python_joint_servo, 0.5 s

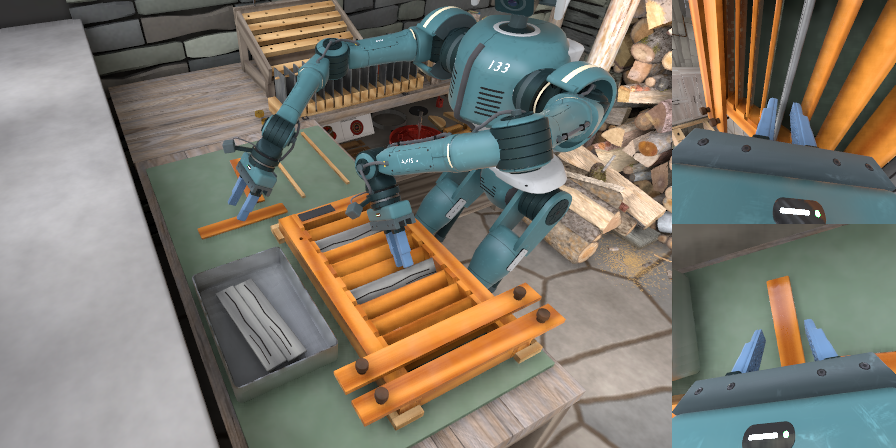R joints 89 13 -103 57 -112 55 -126, 703 -90 859, 57 1 -82, 2 -100 -1, 56. L joints 105 24 -124 98 87 -99 70, 453 237 862, -1 64 -77, 1 -77 -64, 20. Torso joints 323. Base. Camera 883 771 1544, -34 -67 -66, -89 46 0
right.servo_j([1.548, 0.232, -1.789, 0.997, -1.955, 0.952, -2.196])
right.gripper.move(0.056)
left.servo_j([1.832, 0.418, -2.165, 1.709, 1.518, -1.721, 1.223])
left.gripper.move(0.020)
torso.move(0.323)
base.move(0.000, 0.000, 0.000)

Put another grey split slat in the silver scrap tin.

right.servo_j([1.494, 0.211, -1.811, 0.955, -1.989, 0.905, -2.168])
left.servo_j([1.825, 0.433, -2.210, 1.711, 1.497, -1.676, 1.220])
torso.move(0.322)
